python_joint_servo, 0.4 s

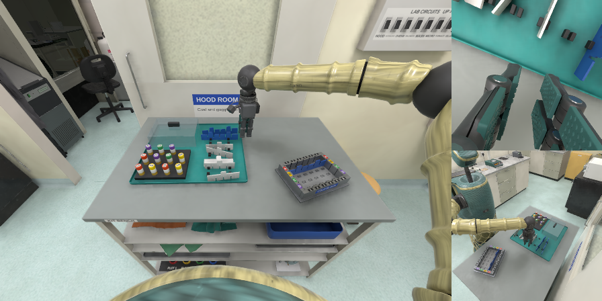R joints 112 20 71 91 111 79 -43, 769 48 108, -1 0 -100, 95 31 -1, 24. Torso joints 557. Head 11 42. Camera 133 15 553, 73 14 -66, 19 -98 0
arm.servo_j([1.949, 0.348, 1.234, 1.581, 1.934, 1.384, -0.751])
arm.gripper.move(0.024)
torso.move(0.557)
head.move(0.187, 0.726)

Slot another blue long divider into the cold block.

arm.servo_j([1.908, 0.162, 1.247, 1.367, 1.956, 1.389, -0.701])
head.move(0.188, 0.726)
